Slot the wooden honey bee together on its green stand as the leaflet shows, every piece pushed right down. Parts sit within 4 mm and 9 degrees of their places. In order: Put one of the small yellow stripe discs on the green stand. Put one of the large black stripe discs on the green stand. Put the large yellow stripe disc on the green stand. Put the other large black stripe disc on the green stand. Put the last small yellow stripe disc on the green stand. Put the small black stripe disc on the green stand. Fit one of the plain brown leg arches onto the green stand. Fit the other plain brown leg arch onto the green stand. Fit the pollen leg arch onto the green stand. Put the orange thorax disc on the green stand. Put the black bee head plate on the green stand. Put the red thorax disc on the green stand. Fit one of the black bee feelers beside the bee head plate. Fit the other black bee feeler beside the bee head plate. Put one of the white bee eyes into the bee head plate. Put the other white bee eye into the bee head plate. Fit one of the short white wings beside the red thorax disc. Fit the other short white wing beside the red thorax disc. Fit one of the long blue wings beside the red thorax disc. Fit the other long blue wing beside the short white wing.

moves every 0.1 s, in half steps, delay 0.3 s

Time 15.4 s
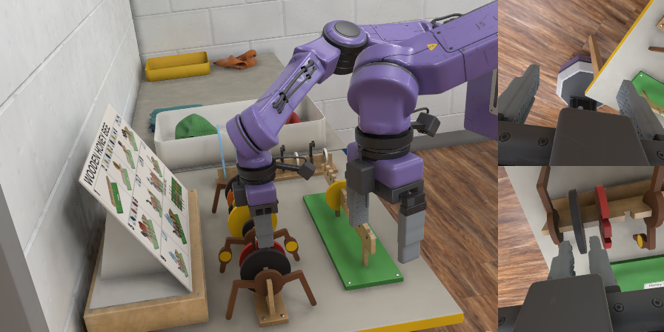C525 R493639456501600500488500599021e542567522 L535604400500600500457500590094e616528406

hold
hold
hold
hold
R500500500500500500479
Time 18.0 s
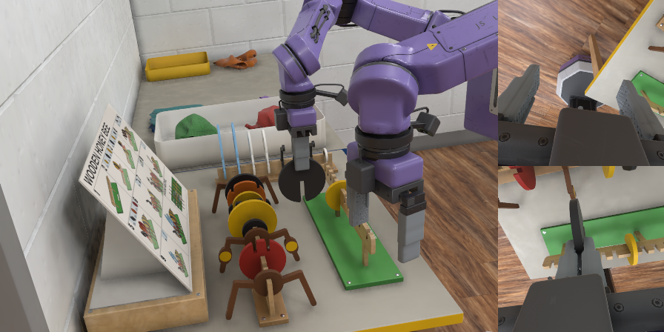C525 R517617492499600500488500599008e548550570 L535604401500600500457500590094e616528405

R574512602
R564524587
R547532563
R529534538
R515530517
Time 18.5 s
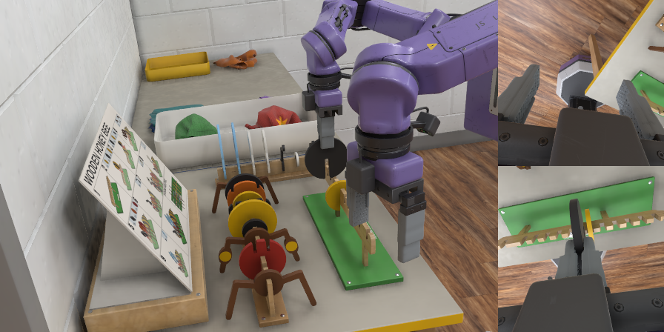C525 R532617516499600499488501599008e562559595 L535604401500600500457500590094e616528406

R505524507
R502514501
hold
hold
hold
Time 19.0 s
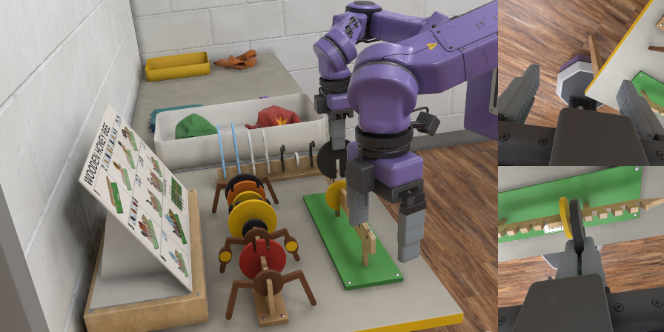C525 R538623524499600500488500599008e568569603 L535604401500600500457500590094e616528406

R501508498
R501520498498500499500
R503536500
R502548501
R500558500
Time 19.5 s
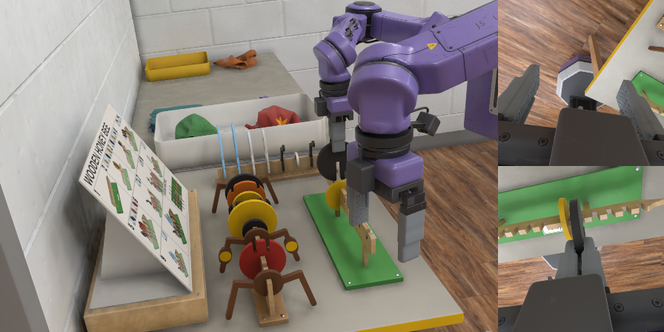C525 R538625524500600500488500599008e569569603 L535604401500600500457500590094e616528406

R500562500
R502560501
R500548500
R500538500
R500536500
